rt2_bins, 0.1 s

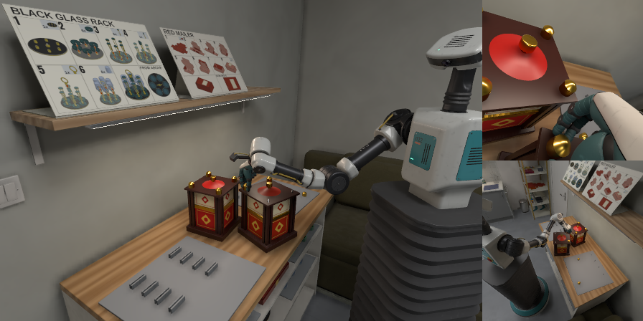R 588 -311 237, 0 1 -100, 20 -98 -1, 28, tips 16 25 124, 24 68 126, 6 68 125, -10 41 59, -22 41 53. Base. Camera 775 729 724, -15 -93 -33, -99 15 0

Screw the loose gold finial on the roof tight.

0 129 128 128 128 126 168 179 128 128 128 128 128 128 128 128 128 128 128 128 128 128 128 128 128 128
